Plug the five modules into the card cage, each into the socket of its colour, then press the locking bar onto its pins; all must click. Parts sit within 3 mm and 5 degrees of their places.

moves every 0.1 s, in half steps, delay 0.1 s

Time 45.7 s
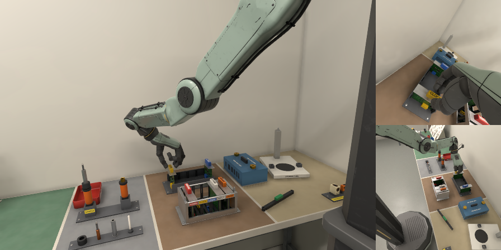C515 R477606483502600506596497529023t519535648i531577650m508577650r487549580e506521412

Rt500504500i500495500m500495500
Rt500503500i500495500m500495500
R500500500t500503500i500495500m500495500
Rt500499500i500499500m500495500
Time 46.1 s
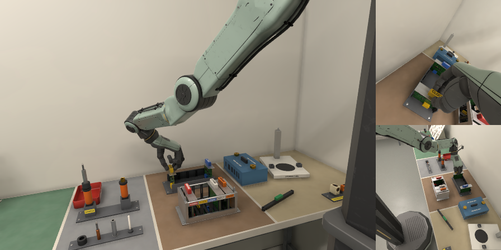C515 R477608483502600506596497529012t520539649i531570650m508571650r487549580e505520413

Rt500501500i500499500m501500500
Rt501511497i499495498m500497498r500500498
Rt502521493i498490496m500494496r500500496
Rt503526491i498487495m499489495
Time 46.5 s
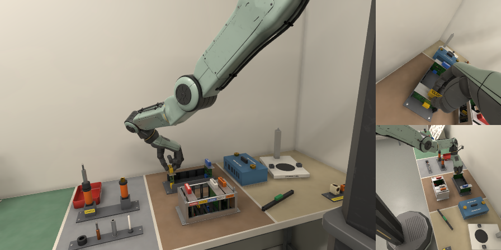C515 R477608483502600506596497529011t520539649i531569650m508570650r487549579e505520413

R500498500t503524491r500500496
R500484500m499489495r500500497
R500468500r500500497
R500450500r500501497
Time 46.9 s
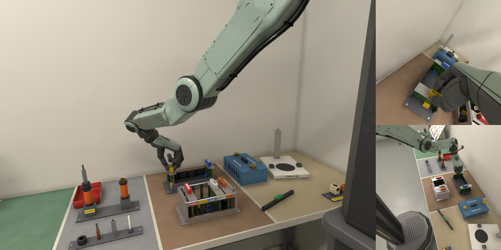C515 R477607483502600506596497528008t520542648i531569650m508569649r487549574e506521412

R500436500
R500420500i497487495r500501497
R502414498500498500500
R504430494500492500500r500501497
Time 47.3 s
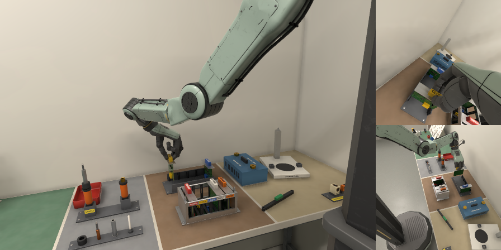C515 R477593483501600506596497529008t520542648i531569650m508569649r487550571e510525409

R506452490498486498500
R510468484498472498500
R514478480500458500500r499501499
R518486476500448500500
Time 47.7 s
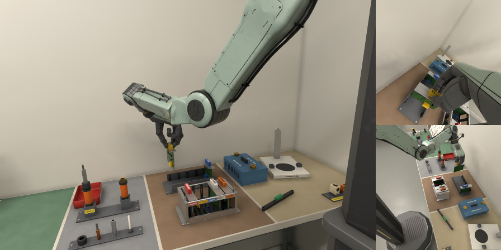C515 R478581481501600505591497541008t520542648i531569650m508569649r487551568e514531403

R518492474500438498500
R518498474500434498500
R516500474500434500500
R516500476500436500500
